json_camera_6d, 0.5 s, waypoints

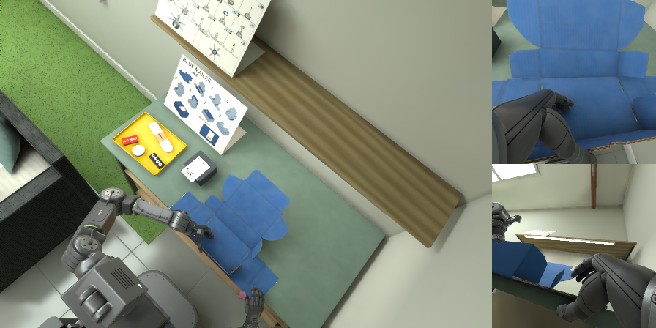R 18 543 1411, -10 -75 66, 39 -64 -67, 50, tips 13 8 105, 17 70 105, 3 71 105, -10 71 102, -23 73 91. L -171 343 1437, 21 91 37, -40 42 -81, 81, tips 13 7 103, 18 -89 104, 3 -90 105, -10 -90 102, -24 -88 86. Base. Camera 1505, 12 -42 -90
{"right": {"position": [0.018, 0.543, 1.411], "rotation": [-0.917, -0.188, -0.352, 0.387, -0.636, -0.668], "gripper": 0.050, "thumb": [0.013, 0.008, 0.105], "index": [0.017, 0.070, 0.105], "middle": [0.003, 0.071, 0.105], "ring": [-0.010, 0.071, 0.102], "little": [-0.023, 0.073, 0.091]}, "left": {"position": [-0.171, 0.343, 1.437], "rotation": [0.893, -0.030, -0.449, -0.395, 0.424, -0.815], "gripper": 0.081, "thumb": [0.013, 0.007, 0.103], "index": [0.018, -0.089, 0.104], "middle": [0.003, -0.090, 0.105], "ring": [-0.010, -0.090, 0.102], "little": [-0.024, -0.088, 0.086]}, "base": [0.000, 0.000, 0.000]}

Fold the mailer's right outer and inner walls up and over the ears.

{"right": {"position": [0.023, 0.533, 1.401], "rotation": [-0.917, -0.190, -0.352, 0.388, -0.639, -0.665], "gripper": 0.061, "thumb": [0.013, 0.001, 0.105], "index": [0.017, 0.078, 0.105], "middle": [0.003, 0.079, 0.105], "ring": [-0.010, 0.078, 0.102], "little": [-0.023, 0.080, 0.090]}, "left": {"position": [-0.172, 0.348, 1.444], "rotation": [0.898, -0.045, -0.438, -0.385, 0.403, -0.830], "gripper": 0.081, "thumb": [0.012, 0.006, 0.103], "index": [0.018, -0.089, 0.104], "middle": [0.004, -0.088, 0.106], "ring": [-0.022, -0.101, 0.097], "little": [-0.024, -0.088, 0.086]}, "base": [0.000, 0.000, 0.000]}
